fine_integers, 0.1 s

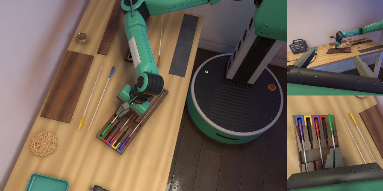R 581 -562 49, 26 -45 -85, -32 -87 37, 2. L 662 43 307, -17 -98 -7, -93 18 -33, 110. Camera 1016 -390 1132, -44 -9 -90, -25 97 3
58095,-56221,4884,26422,-3655,4651,240,66216,4307,30712,9229,-15662,12919,11000

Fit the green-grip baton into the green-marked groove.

57952,-56515,4466,25347,-3146,4170,0,66199,4331,30717,9218,-15660,12934,11000
